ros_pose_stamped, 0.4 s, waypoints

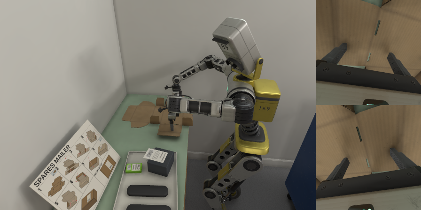R 475 -355 803, -1 13 -99, 14 -98 -13, 110. L 435 -93 803, 2 -14 -99, 14 -98 14, 109. Base. Camera 155 1002 1641, 28 -81 -52, -95 -30 -5
right_pose: {position: {x: 0.4746, y: -0.3546, z: 0.8026}, orientation: {x: -0.996, y: -0.068, z: 0.002, w: 0.065}}
right_gripper: {position: 0.1100}
left_pose: {position: {x: 0.4348, y: -0.0926, z: 0.8031}, orientation: {x: 0.995, y: 0.069, z: 0.003, w: 0.070}}
left_gripper: {position: 0.1094}
base: {forward: 0.0000, left: 0.0000, turn_left: 0.000}

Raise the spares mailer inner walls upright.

right_pose: {position: {x: 0.4566, y: -0.3060, z: 0.7973}, orientation: {x: -0.995, y: -0.063, z: 0.004, w: 0.078}}
right_gripper: {position: 0.1099}
left_pose: {position: {x: 0.4256, y: -0.0429, z: 0.7974}, orientation: {x: 0.995, y: 0.067, z: 0.003, w: 0.070}}
left_gripper: {position: 0.1100}
